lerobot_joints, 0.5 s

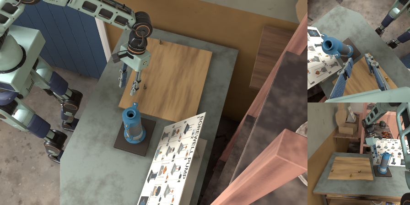R joints -5 38 6 86 -22 70 -42, 536 2 1022, -15 -33 -93, -89 45 -1, 45. Torso joints 416. Base. Camera 799 -537 2054, -13 43 -89, 97 25 -2
{"j1.pos": -5.3, "j2.pos": 38.3, "j3.pos": 6.4, "j4.pos": 86.2, "j5.pos": -22.4, "j6.pos": 70.2, "j7.pos": -42.2, "grip.pos": 33, "t1.pos": 415.8, "forward.pos": 0.0, "left.pos": 0.0, "turn_left.pos": 0.0}

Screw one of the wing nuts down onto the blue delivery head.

{"j1.pos": -7.2, "j2.pos": 43.3, "j3.pos": 5.8, "j4.pos": 88.9, "j5.pos": -6.8, "j6.pos": 52.3, "j7.pos": -14.4, "grip.pos": 33, "t1.pos": 415.8, "forward.pos": 0.0, "left.pos": 0.0, "turn_left.pos": 0.0}
